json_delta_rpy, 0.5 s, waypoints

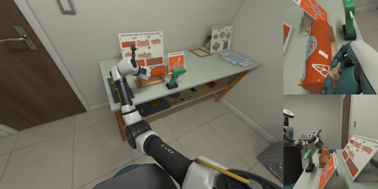R 669 -243 126, 70 -11 -71, -27 -96 -12, 12, tips 18 27 107, 18 64 108, 7 44 68, -10 41 61, -21 40 55. Base. Camera 164 -31 506, 62 -27 -74, -34 -94 6

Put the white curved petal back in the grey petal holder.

{"arm": {"position": {"x": -2.6, "y": 11.0, "z": 22.3}, "rotation": {"roll": 1.0, "pitch": 3.8, "yaw": 0.0}, "grip": 0.10, "thumb": {"thumb_x": -0.3, "thumb_y": 1.0, "thumb_z": -0.8}, "index": {"index_x": 0.9, "index_y": -2.3, "index_z": -0.6}, "middle": {"middle_x": 0.0, "middle_y": 0.0, "middle_z": 0.6}, "ring": {"ring_x": -0.1, "ring_y": 0.0, "ring_z": -0.1}, "little": {"little_x": 0.3, "little_y": 0.0, "little_z": 0.0}}}
